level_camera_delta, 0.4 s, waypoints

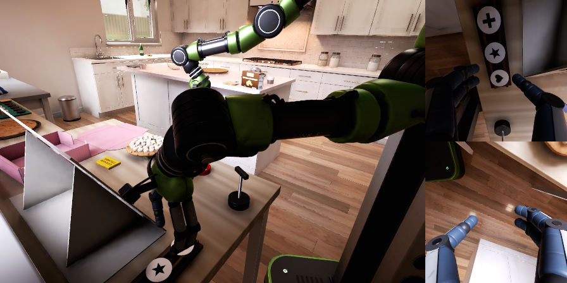R -48 289 938, 0 100 0, -99 0 11, 61, tips 0 -40 145, 12 38 146, -12 38 146. L -70 325 300, -6 100 -7, -64 1 77, 53, tips 0 35 146, 12 -35 147, -12 -35 147. Base. Camera 417, 1 42 91, 100 -3 0

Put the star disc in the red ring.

R500500500500500500501t500499500i500500500m500500500 L489520468507459491502t500501500i500499500m500499500 B500500500
